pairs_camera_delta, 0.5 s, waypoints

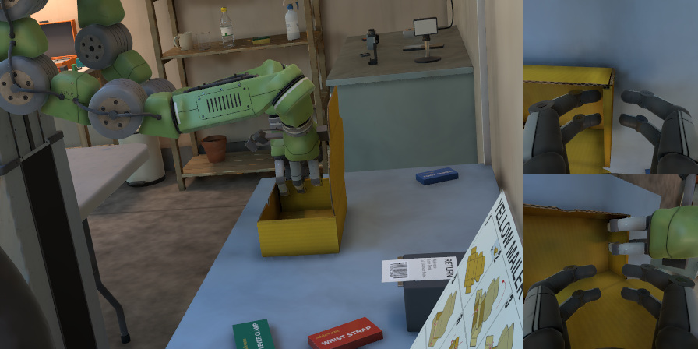R 101 -8 1534, 21 57 80, 5 -82 57, 31, tips 18 -25 131, 18 22 131, -18 22 131, -18 -22 131. L 78 41 1647, 20 96 22, 19 -26 95, 24, tips 19 20 130, 18 -20 130, -18 -20 130, -18 20 130. Base. Camera 594, -13 -94 -30

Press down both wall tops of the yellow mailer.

R: position x=-28 y=+46 z=-62 rotation rx=-14.1 ry=+1.1 rz=+3.2 grip=-17 thumb thumb_x=+0 thumb_y=+7 thumb_z=-1 index index_x=+0 index_y=-7 index_z=-2 middle middle_x=+0 middle_y=-6 middle_z=-2 ring ring_x=+0 ring_y=+7 ring_z=-2 | L: position x=+7 y=-31 z=-48 rotation rx=-9.8 ry=-0.8 rz=+6.4 grip=-1 thumb thumb_x=+0 thumb_y=+0 thumb_z=+0 index index_x=+0 index_y=+0 index_z=+0 middle middle_x=+0 middle_y=+0 middle_z=+0 ring ring_x=+0 ring_y=+0 ring_z=+0 | base forward=+0 left=+0 turn_left=+0.0
